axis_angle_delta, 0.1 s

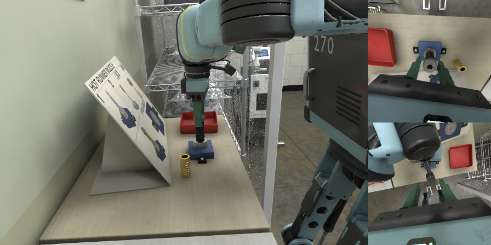R 297 -61 295, 35 0 -94, 0 -100 0, 48. L 401 -62 108, 0 0 -100, 20 98 0, 41. Base. Camera 440 609 375, 1 -93 -38, -100 2 -6

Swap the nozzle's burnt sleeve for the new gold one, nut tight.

right position: 0.0 0.0 0.0; gripper: 4.9
left position: 0.0 0.0 0.0; rotation: 0.05 -0.55 0.83 0.2; gripper: 0.3
